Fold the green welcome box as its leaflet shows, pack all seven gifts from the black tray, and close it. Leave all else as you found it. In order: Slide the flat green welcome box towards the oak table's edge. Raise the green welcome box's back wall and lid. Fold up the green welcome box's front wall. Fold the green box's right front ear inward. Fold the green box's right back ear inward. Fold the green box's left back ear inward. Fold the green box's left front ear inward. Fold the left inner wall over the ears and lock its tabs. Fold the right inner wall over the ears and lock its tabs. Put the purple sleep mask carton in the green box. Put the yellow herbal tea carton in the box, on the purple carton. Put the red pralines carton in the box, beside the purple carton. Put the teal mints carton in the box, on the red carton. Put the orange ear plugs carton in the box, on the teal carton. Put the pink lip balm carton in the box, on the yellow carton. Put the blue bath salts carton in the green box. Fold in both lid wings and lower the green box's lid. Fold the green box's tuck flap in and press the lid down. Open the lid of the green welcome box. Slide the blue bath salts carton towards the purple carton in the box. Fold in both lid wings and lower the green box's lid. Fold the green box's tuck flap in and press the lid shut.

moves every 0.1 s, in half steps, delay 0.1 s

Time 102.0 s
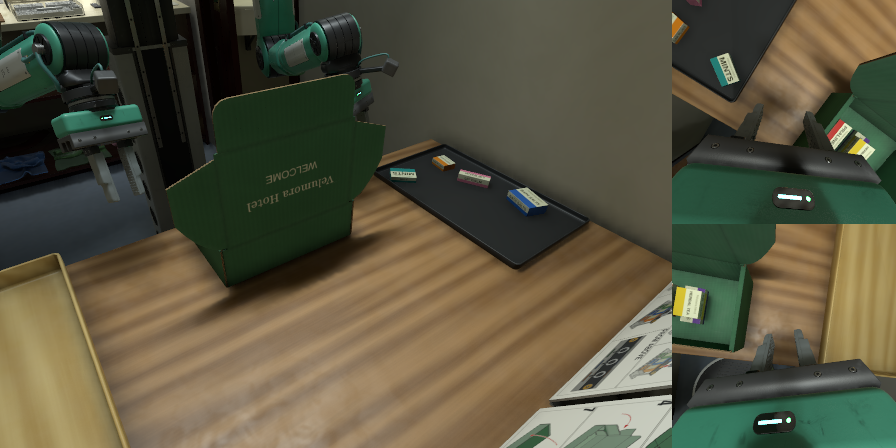C536 R425597385528588462442484420030e333580447 L523605448529595487460500408060e467583533

L605538584498446488500
L595558576498446488500
L559554546500464490500
L519536517
L500516502500498498500
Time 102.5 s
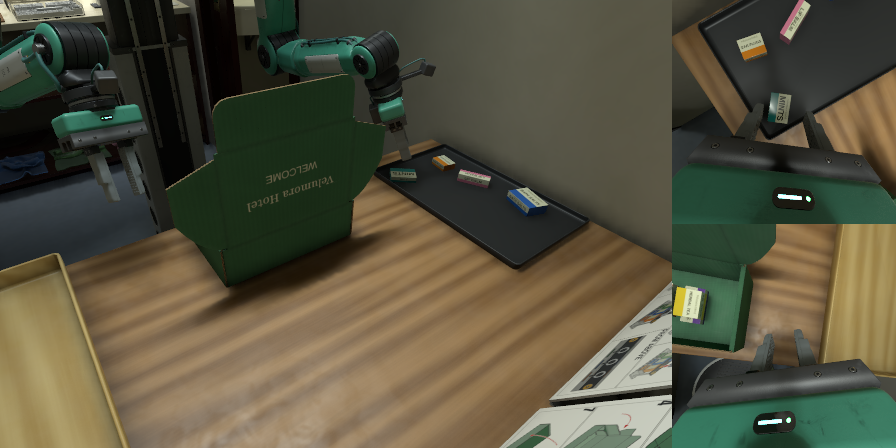C536 R425597385528588462442484420030e333580447 L545615465540592500499500400060e466583536

hold
hold
hold
L498522500
L496544503
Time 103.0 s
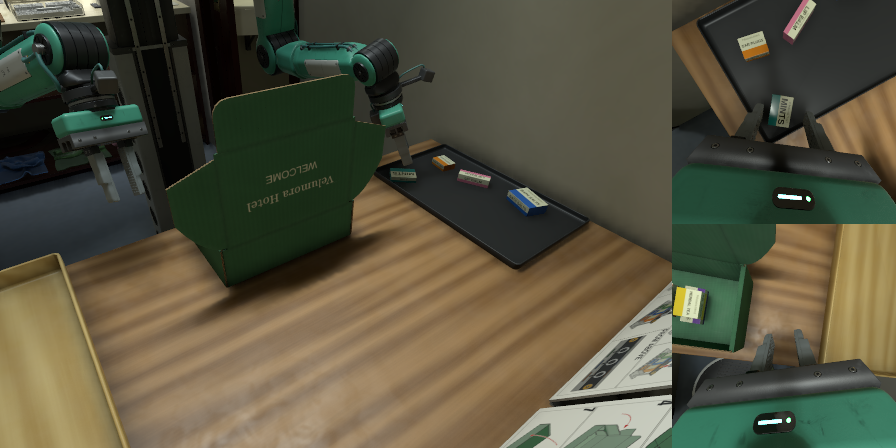C536 R425597385528588462442484420030e333580448 L545618464541591499499500400060e466583537

L494552503
L496544503
L498532500
L500520500
L500508500
